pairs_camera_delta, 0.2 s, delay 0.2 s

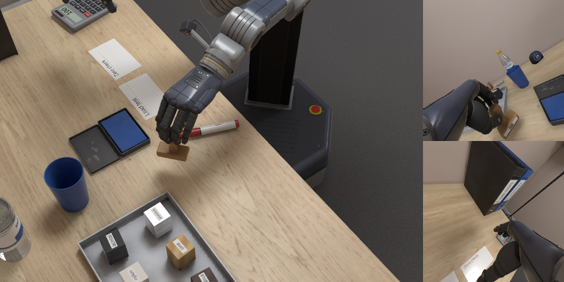R -263 -298 1176, 6 70 71, -89 -29 36, 96, tips 15 -12 123, 21 106 124, 4 106 125, -13 107 122, -28 104 102. L -78 -18 1058, -29 82 49, 57 -26 78, 23, tips 15 -26 124, 21 -62 126, 3 -65 125, -12 -58 122, -28 -60 109. Camera 952, -1 -60 -80

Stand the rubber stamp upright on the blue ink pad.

R: position x=+0 y=+0 z=+0 rotation rx=+0.0 ry=-0.1 rz=+0.0 | L: position x=-46 y=-28 z=+23 rotation rx=+0.2 ry=+10.1 rz=+14.1 grip=-15 thumb thumb_x=+2 thumb_y=-20 thumb_z=-6 index index_x=+0 index_y=+11 index_z=-3 middle middle_x=+1 middle_y=+6 middle_z=-2 ring ring_x=+0 ring_y=-1 ring_z=+0 little little_x=+0 little_y=-1 little_z=+0
